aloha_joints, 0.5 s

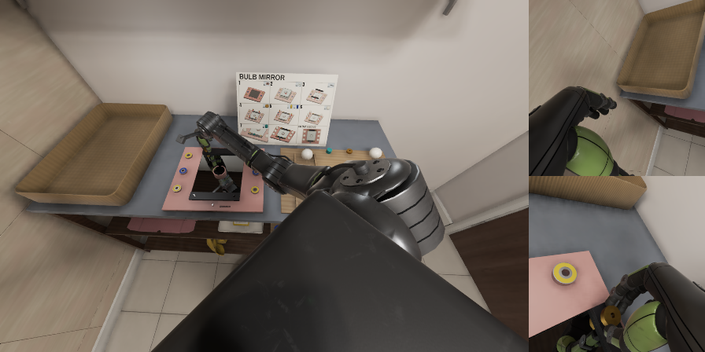R joints 40 14 -17 67 10 -66 19, 651 -249 44, 2 0 -100, 99 -14 2, 17, tips 12 30 124, 25 63 125, 7 62 125, -10 40 60, -21 40 55. L joints 114 62 -73 111 87 -97 48, 442 274 450, 0 0 -100, -100 0 0, 96, tips 15 12 123, 21 -106 124, 4 -106 125, -13 -107 122, -28 -104 102. Torso joints 460. Base. Head -44 55. Camera 76 -49 618, 41 -40 -82, -69 -72 0
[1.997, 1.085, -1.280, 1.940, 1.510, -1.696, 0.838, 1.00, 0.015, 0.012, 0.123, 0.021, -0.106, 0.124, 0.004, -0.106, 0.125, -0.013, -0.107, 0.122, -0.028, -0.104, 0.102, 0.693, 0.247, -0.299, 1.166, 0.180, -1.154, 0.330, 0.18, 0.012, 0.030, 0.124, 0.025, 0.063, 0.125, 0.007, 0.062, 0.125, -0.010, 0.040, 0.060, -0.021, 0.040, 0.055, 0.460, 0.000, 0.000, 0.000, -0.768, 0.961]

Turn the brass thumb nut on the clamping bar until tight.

[1.996, 1.087, -1.280, 1.943, 1.510, -1.695, 0.839, 1.00, 0.015, 0.012, 0.123, 0.021, -0.106, 0.124, 0.004, -0.106, 0.125, -0.013, -0.107, 0.122, -0.028, -0.104, 0.102, 0.698, 0.226, -0.320, 1.168, 0.077, -1.197, 0.495, 0.02, 0.022, 0.057, 0.114, 0.022, 0.049, 0.120, 0.006, 0.048, 0.119, -0.010, 0.041, 0.057, -0.021, 0.042, 0.051, 0.461, 0.000, 0.000, 0.000, -0.765, 0.961]
